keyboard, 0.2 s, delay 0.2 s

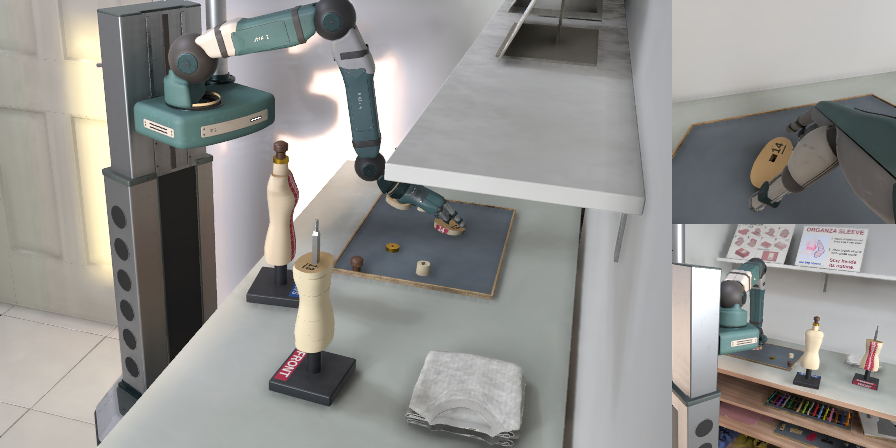R 295 820 1839, 53 72 46, 66 -1 -75, 69, tips 15 -10 123, 15 103 125, 6 43 74. Base. Camera 861, 1 42 91, 100 -3 0

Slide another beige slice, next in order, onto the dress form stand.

> d8 f2 w2 x1
